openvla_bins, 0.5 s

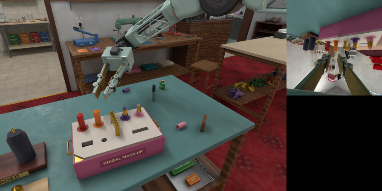R -150 -14 624, -20 74 -65, 97 8 -21, 29. Camera 478, 0 -86 -50

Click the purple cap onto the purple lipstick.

143 103 219 169 172 127 42
